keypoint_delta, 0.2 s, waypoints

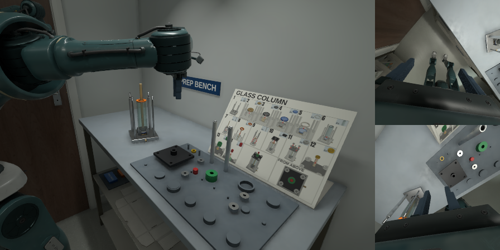R -36 161 750, 0 100 1, 25 1 -97, 36. L -614 73 873, 0 100 0, 97 0 -25, 110. Base. Camera 412, 1 36 93, 100 -3 0

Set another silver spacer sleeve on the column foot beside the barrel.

R545512469500500498500500498 B500500500
